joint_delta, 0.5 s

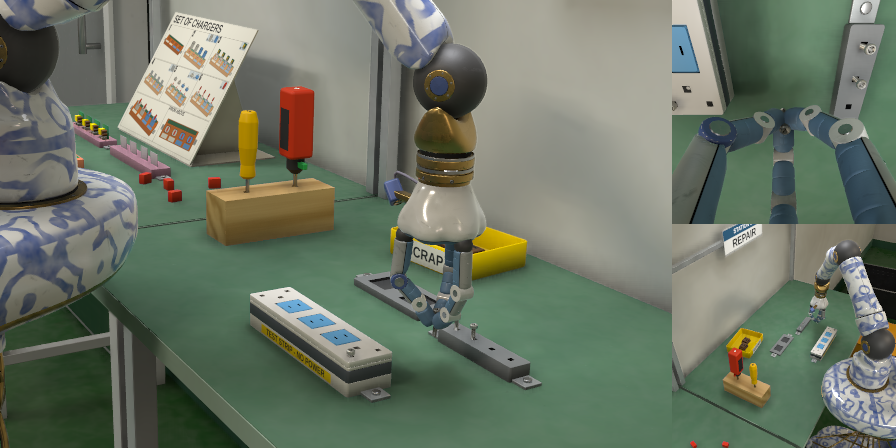R joints 63 45 -10 95 12 41 -25, 228 -469 70, 1 0 -100, 58 -82 0, 0, tips 0 -7 145, 7 4 146, -6 3 145. Torso joints 589. Base. Camera -674 -937 467, 80 53 -28, 56 -83 3

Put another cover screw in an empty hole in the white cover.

R529449499591497464461500t500508496i488494493m511494493 B500500500
